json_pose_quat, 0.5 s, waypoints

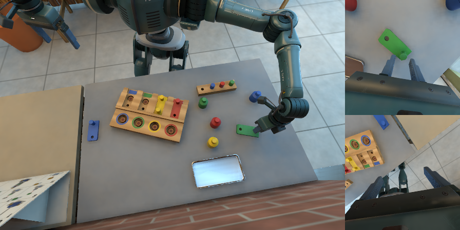R 364 -203 315, 0 0 -100, 0 -100 0, 110. L 389 615 60, 1 -1 -100, -58 81 -1, 38. Base. Camera 694 323 728, -36 -13 -92, -28 96 -3
{"right": {"position": [0.364, -0.203, 0.315], "rotation": [0.000, -1.000, 0.000, 0.000], "gripper": 0.110}, "left": {"position": [0.389, 0.615, 0.060], "rotation": [0.004, -0.307, 0.952, -0.004], "gripper": 0.038}, "base": [0.000, 0.000, 0.000]}

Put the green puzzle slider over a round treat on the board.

{"left": {"position": [0.385, 0.615, 0.032], "rotation": [0.004, -0.302, 0.953, -0.004], "gripper": 0.013}}
